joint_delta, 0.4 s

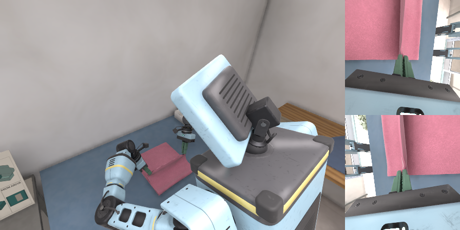R joints 72 26 -57 77 87 -96 -51, 483 -117 86, -34 38 -86, 94 14 -31, 3. L joints 72 29 -57 78 88 -96 -53, 482 137 85, -33 -39 -86, -94 15 30, 3. Torso joints 473. Base. Camera -80 427 911, 64 -51 -57, -61 -79 2

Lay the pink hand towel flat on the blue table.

R531411472284502460387502 L533412468291495457394503 B500500500
